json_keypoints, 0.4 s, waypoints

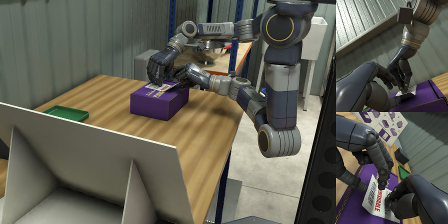R 508 -38 868, 15 19 -97, 23 95 22, 0, tips 13 47 120, 23 48 125, 3 49 124, -12 51 122, -27 53 109. L 440 -32 891, 85 -7 -52, -53 -16 -83, 21, tips 14 -25 125, 23 -61 126, 6 -61 125, -10 -40 60, -21 -39 54. Base. Camera 34 1143 1280, 32 -87 -38, -93 -36 6
{"right": {"points": [490.0, -61.3, 984.0, 505.5, -47.7, 865.3, 510.1, -28.8, 869.8], "thumb": [13.3, 47.3, 119.8], "index": [22.7, 47.8, 124.8], "middle": [3.2, 48.9, 124.3], "ring": [-12.3, 51.1, 121.9], "little": [-27.1, 53.3, 109.4]}, "left": {"points": [338.6, -23.1, 953.3, 429.7, -34.9, 873.5, 451.2, -28.4, 907.5], "thumb": [13.9, -25.1, 124.8], "index": [23.2, -61.1, 125.6], "middle": [6.2, -60.6, 125.1], "ring": [-9.7, -40.4, 60.1], "little": [-21.2, -39.2, 54.3]}, "base": [0.0, 0.0, 0.000]}

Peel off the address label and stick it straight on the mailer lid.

{"right": {"points": [491.8, -61.1, 975.8, 507.2, -49.5, 856.9, 511.8, -30.5, 861.1], "thumb": [12.3, 40.9, 120.6], "index": [23.1, 51.3, 125.7], "middle": [3.0, 50.4, 125.5], "ring": [-12.3, 51.6, 121.9], "little": [-27.1, 53.5, 109.4]}, "left": {"points": [321.2, -24.6, 964.0, 412.2, -36.5, 884.0, 434.0, -29.9, 918.4], "thumb": [14.9, -28.4, 124.0], "index": [23.5, -63.8, 125.4], "middle": [6.2, -63.0, 125.0], "ring": [-9.7, -40.5, 63.5], "little": [-21.3, -39.3, 57.6]}, "base": [-0.2, 0.0, 0.000]}
